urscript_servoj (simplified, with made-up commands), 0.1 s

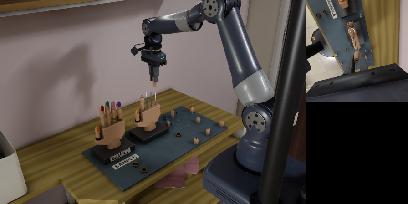R joints -1 38 66 0 76 -89, 580 12 279, 1 -1 -100, 100 1 1, 15. Torso joints 550. Base. Camera -308 746 745, 69 -56 -45, -64 -77 -3
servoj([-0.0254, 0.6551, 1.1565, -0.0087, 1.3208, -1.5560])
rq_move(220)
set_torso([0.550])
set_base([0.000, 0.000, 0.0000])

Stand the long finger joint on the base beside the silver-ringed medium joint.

servoj([-0.0902, 0.6422, 1.1111, -0.0053, 1.3811, -1.4929])
rq_move(255)
set_base([0.000, 0.000, 0.0002])
